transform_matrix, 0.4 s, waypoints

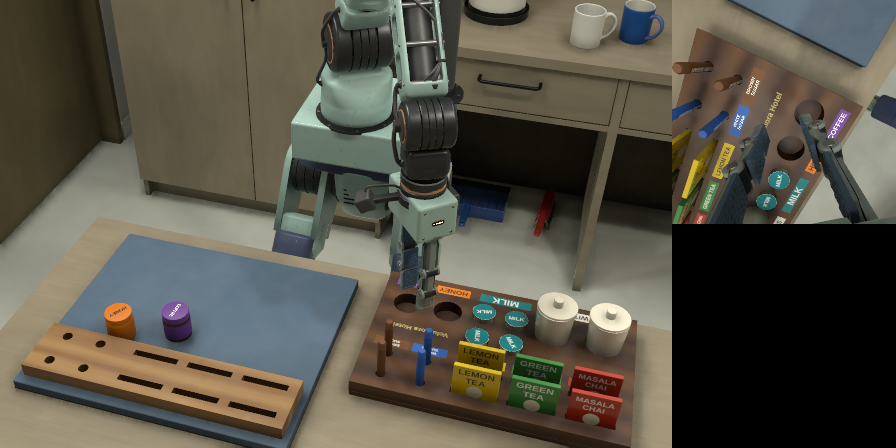R 414 203 99, 0 1 -100, -77 -63 -1, 41. Base. Camera 1372 365 965, -76 -23 -61, -29 96 0
matrix: 0.634 -0.773 0.001 0.414 -0.773 -0.634 0.010 0.203 -0.007 -0.007 -1.000 0.099; gripper: 0.041
base: 0.000 0.000 0.000

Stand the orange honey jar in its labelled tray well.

matrix: 0.637 -0.770 0.001 0.464 -0.770 -0.637 0.004 0.062 -0.002 -0.003 -1.000 0.111
